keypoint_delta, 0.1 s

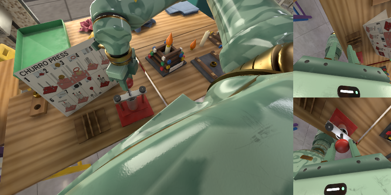R -74 339 244, 0 100 0, 28 0 96, 40. L -445 259 15, 0 100 0, 15 0 99, 33. Base. Head -39 62. Camera 613, 0 88 47, 100 0 0

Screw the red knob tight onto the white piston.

R497503500502501510497501491 L499500501501501500501501500 B500500500
